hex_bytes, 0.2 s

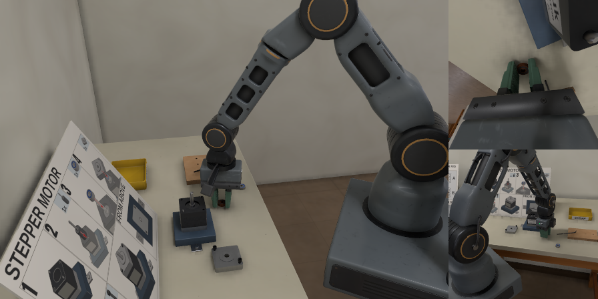R -9 542 755, 0 100 0, -99 0 10, 20. Base. Camera 560, 0 47 88, 100 1 0

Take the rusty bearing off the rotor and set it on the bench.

80580282D80280081C974800800800
